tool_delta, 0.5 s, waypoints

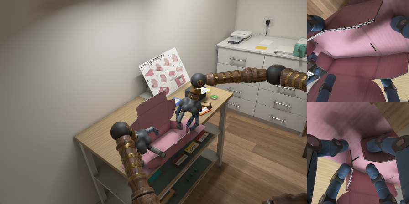R 103 832 1013, -29 95 -14, -68 -31 -67, 55, tips 0 -37 179, 36 0 178, 0 37 179, -36 -1 178. L -99 815 825, 32 83 45, -49 55 -67, 153, tips 0 86 179, 87 0 179, 0 -87 179, -87 0 179. Base. Camera 1683, -5 54 84, 100 10 0

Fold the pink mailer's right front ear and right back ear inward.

R499542515478495499501t500500500i501501501m500500500r499502501 L500502505502501501507t500505500i498500499m500500500r501500500 B500500501
